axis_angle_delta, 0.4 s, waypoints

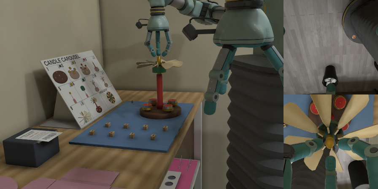R 339 -466 266, 0 0 -100, -93 -37 0, 28, tips 0 -22 146, 19 11 146, -19 11 146. L 348 289 255, 0 0 -100, 0 -100 0, 142, tips 0 82 147, 71 -41 147, -71 -41 147. Base. Camera 590 781 389, -13 -96 -23, -99 15 -4

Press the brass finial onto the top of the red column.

right position: -2.9 -3.9 5.1; rotation: 0.25 0.93 -0.27 0.1; gripper: 2.8; thumb: 0.0 0.0 0.0; index: 0.0 0.0 0.0; middle: 0.1 0.0 0.0
left position: 0.0 0.0 0.0
base: 0.0 0.0 0.0
